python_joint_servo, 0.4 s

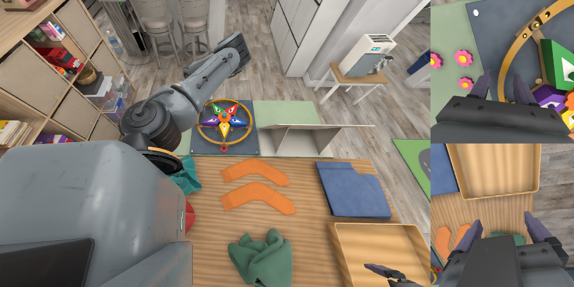R joints 41 -12 9 79 -36 -115 34, 628 -159 222, 14 2 -99, -2 -100 -2, 94. L joints 94 48 126 93 52 1 16, 104 682 42, 0 0 -100, 91 -41 0, 50. Torso joints 546. Base. Head 86 63. Camera 164 63 780, 3 45 -89, 100 -7 0
right.servo_j([0.715, -0.218, 0.152, 1.380, -0.622, -2.006, 0.587])
right.gripper.move(0.094)
left.servo_j([1.636, 0.829, 2.193, 1.620, 0.901, 0.013, 0.284])
left.gripper.move(0.050)
torso.move(0.546)
base.move(0.000, 0.000, 0.000)
head.move(1.499, 1.099)

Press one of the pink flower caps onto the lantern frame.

right.servo_j([0.714, -0.219, 0.151, 1.381, -0.622, -2.006, 0.587])
left.servo_j([1.675, 0.911, 2.116, 1.597, 0.943, 0.047, 0.341])
